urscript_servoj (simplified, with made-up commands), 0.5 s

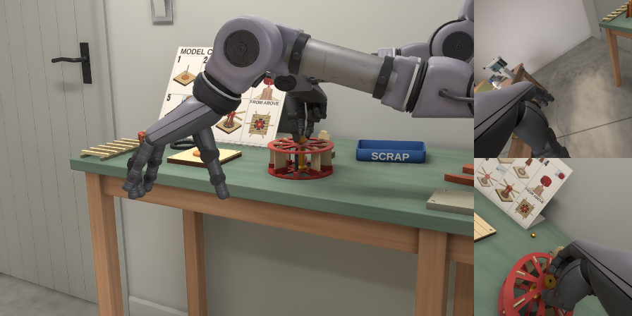R joints 25 -7 63 -42 -96 103, 521 -318 906, 1 0 -100, -19 -98 -1, 30, tips 15 24 124, 22 69 125, 5 70 125, -11 40 66, -27 38 59. L joints 19 -5 87 -5 -68 0, 589 235 947, 0 0 -100, -100 0 0, 96, tips 15 12 123, 26 -105 124, 5 -106 125, -16 -106 122, -40 -102 103. Torso joints 741. Base. Camera 297 950 1190, 27 -93 -25, -96 -28 -3
right: servoj([0.4393, -0.1168, 1.0918, -0.7306, -1.6780, 1.7932])
right: rq_move(175)
right: set_thumb([0.015, 0.024, 0.124])
right: set_index([0.022, 0.069, 0.125])
right: set_middle([0.005, 0.070, 0.125])
right: set_ring([-0.011, 0.040, 0.066])
right: set_little([-0.027, 0.038, 0.059])
left: servoj([0.3269, -0.0920, 1.5143, -0.0949, -1.1948, 0.0055])
left: rq_move(0)
left: set_thumb([0.015, 0.012, 0.123])
left: set_index([0.026, -0.105, 0.124])
left: set_middle([0.005, -0.106, 0.125])
left: set_ring([-0.016, -0.106, 0.122])
left: set_little([-0.040, -0.102, 0.103])
set_torso([0.741])
set_base([0.000, 0.000, 0.0000])

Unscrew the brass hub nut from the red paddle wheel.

right: servoj([0.7850, -0.0429, 0.5627, -0.3293, -1.9291, 2.6498])
right: rq_move(205)
right: set_thumb([0.015, 0.031, 0.124])
right: set_index([0.022, 0.064, 0.125])
right: set_middle([0.005, 0.063, 0.125])
right: set_little([-0.027, 0.037, 0.059])
left: servoj([0.3268, -0.0913, 1.5147, -0.0933, -1.1962, 0.0054])
